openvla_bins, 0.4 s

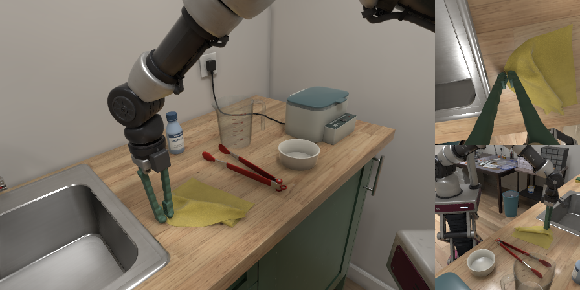R -118 150 598, 8 87 49, 71 -39 58, 2. Camera 422, -7 -88 -47

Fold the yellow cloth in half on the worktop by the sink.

131 93 124 118 104 120 1
